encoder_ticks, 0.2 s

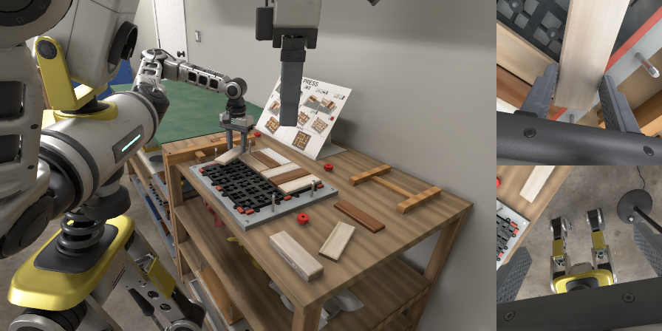R joints 152 16 -121 75 -32 100 -132, 394 -86 1258, 0 0 -100, 0 -100 0, 110. L joints 58 114 -67 124 96 -77 -103, 249 462 939, 1 0 -100, -90 44 -1, 45. Torso joints 392. Base. Camera 378 -479 1364, -8 88 -46, 99 10 2
3775,2225,669,2899,1680,3190,541,110,2712,3340,1283,3462,3141,1169,871,45,392,0,0,2048

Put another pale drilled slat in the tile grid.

3776,2225,669,2900,1680,3190,541,110,2711,3368,1261,3499,3137,1193,692,36,392,0,0,2048
